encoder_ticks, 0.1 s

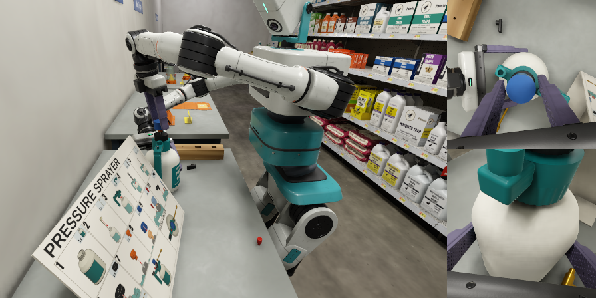R joints 66 33 -89 65 -45 71 -100, 459 -55 62, -33 75 -58, 92 40 0, 128. L joints 104 2 -97 66 -63 89 -87, 458 -53 249, -18 -11 -98, -49 87 -1, 52. Torso joints 336. Base. Camera 399 787 536, -17 -90 -41, -98 16 6
2803,2418,1036,2784,1534,2854,912,128,3235,2074,947,2804,1336,3063,1056,52,336,0,0,2048

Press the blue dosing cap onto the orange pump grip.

2803,2418,1036,2784,1534,2854,911,128,3249,2071,958,2785,1344,3085,1048,52,336,0,0,2048
